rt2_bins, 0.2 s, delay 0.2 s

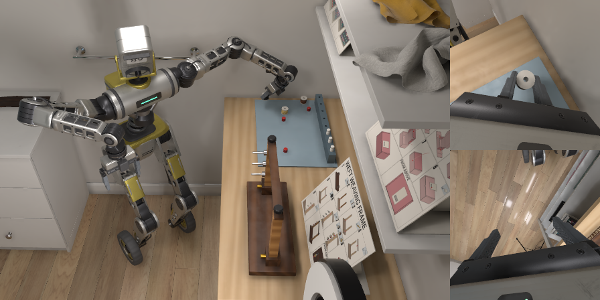R 376 -275 272, 0 0 -100, 0 100 0, 110. L 137 636 92, -53 -20 -83, -19 97 -11, 32. Base. Camera 1466 -664 1437, -58 45 -68, 62 79 0

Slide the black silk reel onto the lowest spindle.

0 128 128 128 128 128 128 0 147 111 133 114 108 146 203 128 128 128
